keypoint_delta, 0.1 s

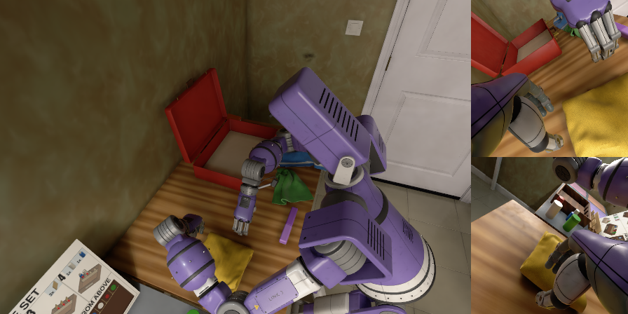R 13 902 603, 0 100 0, -37 0 -93, 40, tips 15 19 125, 21 74 125, 4 74 125, -12 75 122. L -169 893 553, 1 100 0, -28 1 -96, 40, tips 15 -19 125, 21 -74 125, 4 -75 125, -13 -75 122. Base. Camera 1009, -2 67 74, 100 3 0

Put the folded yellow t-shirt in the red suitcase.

R515501529503500505500500496t500500500i500501500m500500500r500500500 L501499510499500496501500505t500500500i500500500m500500500r500500500
